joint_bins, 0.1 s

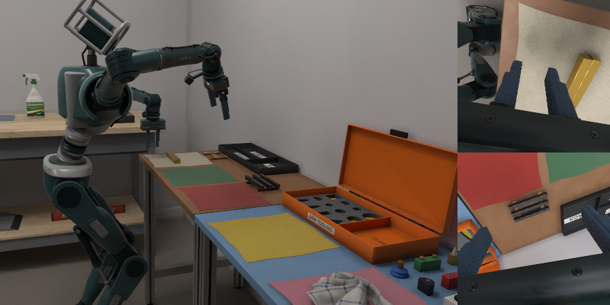R joints 6 113 7 104 125 -76 16, 409 -400 313, 29 25 -92, -3 97 25, 110. L joints 75 61 -89 134 76 -86 -18, 319 211 65, 0 0 -100, 100 -2 0, 30. Torso joints 364. Base. Camera -182 -1872 526, 38 90 -23, 92 -39 3

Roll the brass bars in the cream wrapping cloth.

145 118 114 130 126 134 122 255 128 128 128 128 128 128 128 69 128 128 128 128
